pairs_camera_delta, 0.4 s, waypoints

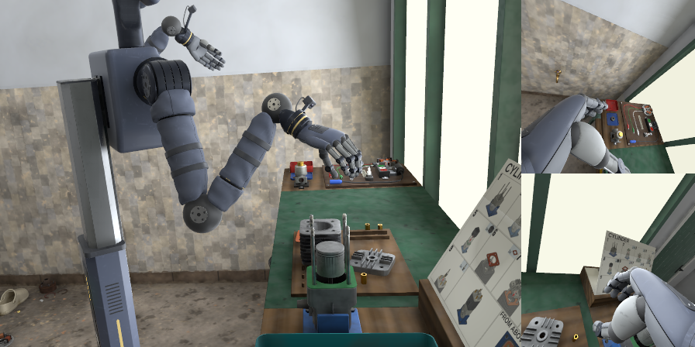R 199 -6 1085, 41 89 21, 68 -14 -72, 50, tips 15 14 125, 21 79 125, 4 79 125, -13 80 122, -28 82 109. L -156 -453 1813, 85 52 -4, -1 -6 -100, 96, tips 15 12 123, 21 -106 124, 4 -106 125, -13 -107 122, -28 -104 102. Base. Camera 576, -7 -96 -26

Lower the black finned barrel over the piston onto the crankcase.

R: position x=+14 y=+32 z=+63 rotation rx=+3.5 ry=-24.6 rz=+5.9 thumb thumb_x=+0 thumb_y=+0 thumb_z=+0 index index_x=+0 index_y=+0 index_z=-1 middle middle_x=+0 middle_y=-1 middle_z=+0 ring ring_x=+0 ring_y=+0 ring_z=+0 little little_x=+0 little_y=+0 little_z=+0 | L: position x=+0 y=+0 z=+0 | base forward=+0 left=+0 turn_left=+0.0
